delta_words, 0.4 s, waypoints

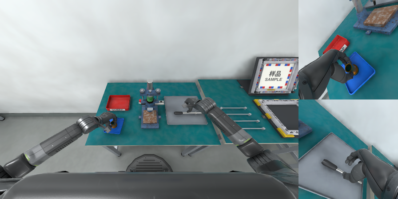R 282 627 397, 0 100 0, 0 0 100, 30, tips 15 24 124, 23 69 125, 6 69 126, -10 40 66, -21 39 59. L -257 659 295, 0 100 0, -34 0 -94, 26, tips 15 -26 124, 24 -67 125, 6 -67 125, -10 -40 65, -21 -39 59. Base. Head 0 52. Camera 1443, 0 79 61, 100 0 0

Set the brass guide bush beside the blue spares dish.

R open 1t500500500i501500500m500500500r500500500l500500500 L up 37 tipaway 0 close 15t502483495i499508498m500509496r500500495l501499496 B500500500
